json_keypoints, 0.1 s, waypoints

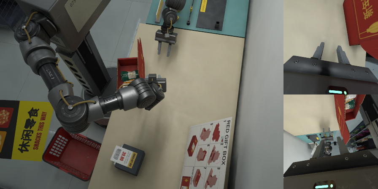R 502 -110 298, -33 64 -69, -89 -45 1, 40. L 430 136 104, 9 -53 -84, -99 -17 -1, 42. Base. Camera 776 -540 1288, -26 31 -91, 88 47 -9
{"right": {"points": [542.2, -186.5, 381.0, 529.2, -95.8, 297.8, 475.3, -123.2, 298.4]}, "left": {"points": [419.1, 199.9, 204.8, 399.9, 130.9, 103.6, 460.9, 141.1, 104.0]}, "base": [0.0, 0.0, 0.000]}

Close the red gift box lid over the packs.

{"right": {"points": [525.9, -232.7, 348.3, 503.6, -132.4, 279.4, 450.9, -162.1, 279.7]}, "left": {"points": [455.7, 224.3, 229.7, 434.9, 156.1, 128.4, 496.0, 165.4, 128.4]}, "base": [-0.9, 0.0, 0.000]}
